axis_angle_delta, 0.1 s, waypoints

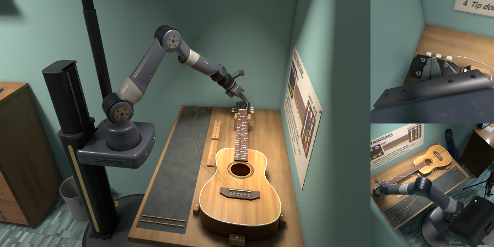R 604 382 104, 64 21 -74, 47 -87 16, 1. Base. Camera 568 -975 816, -18 82 -54, 98 19 -4

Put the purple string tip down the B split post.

position: 0.0 -0.2 -1.0; rotation: -0.54 0.83 -0.14 0.4; gripper: 0.0
base: 0.0 0.0 0.0
